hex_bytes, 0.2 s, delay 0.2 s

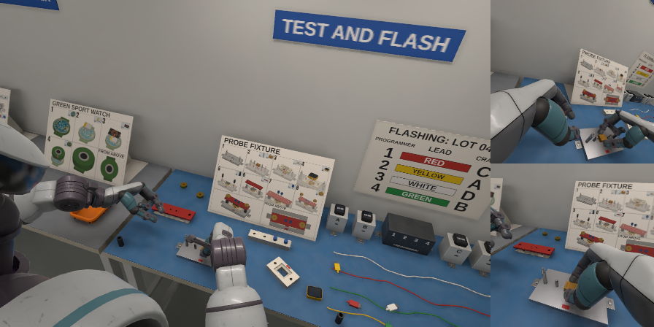R -91 824 640, -43 88 19, 34 -4 94, 7, tips 24 39 153, 24 77 155, 9 55 82. L -261 728 700, 75 61 -26, -33 0 -94, 8, tips 21 -38 154, 23 -78 155, 9 -54 93. Camera 858, 3 59 81, 100 -4 0

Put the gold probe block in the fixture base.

800800800800800800DBD7F67A17FE7F385F7F680180782D800800800800800800F12800800800800800800800800800
